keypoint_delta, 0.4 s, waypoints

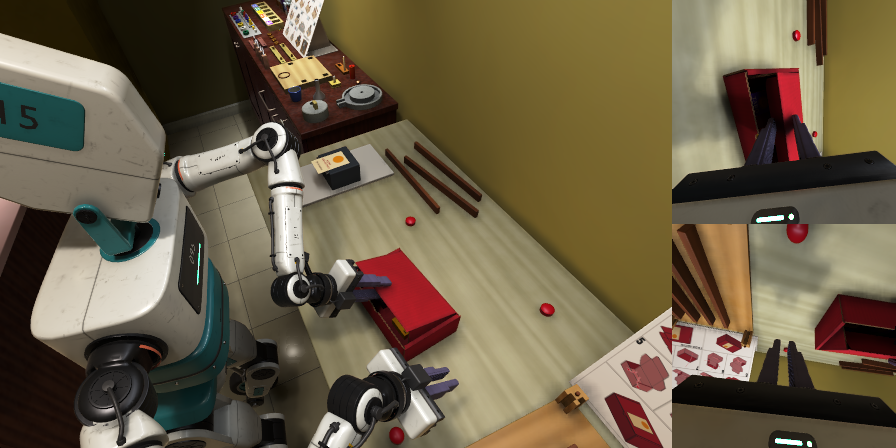R 129 726 248, 63 70 34, -48 0 88, 14. L 25 758 477, 68 63 37, 54 -78 32, 30. Base. Camera 874, -8 74 67, 99 11 0

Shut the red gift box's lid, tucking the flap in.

R500500500 L512483505486536493442544469 B500500500
